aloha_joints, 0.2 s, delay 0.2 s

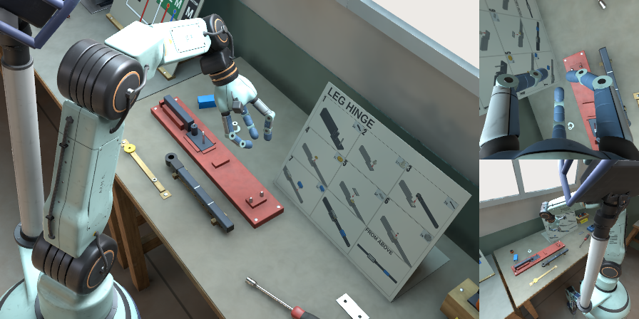R joints -38 5 105 -40 72 -84, 396 142 1065, 27 -45 -85, -67 55 -50, 31, tips 0 -29 146, 18 11 145, -18 11 145. Torso joints 208. Base. Camera 2 -694 1996, 27 62 -74, 92 -39 1
[-0.672, 0.086, 1.825, -0.693, 1.258, -1.463, 0.22, 0.000, -0.029, 0.146, 0.018, 0.011, 0.145, -0.018, 0.011, 0.145, 0.208, 0.000, 0.000, 0.000]

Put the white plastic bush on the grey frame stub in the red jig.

[-0.674, 0.175, 1.728, -0.603, 1.242, -1.216, 0.23, 0.000, -0.026, 0.147, 0.022, 0.012, 0.147, -0.022, 0.012, 0.147, 0.208, 0.000, 0.000, 0.000]
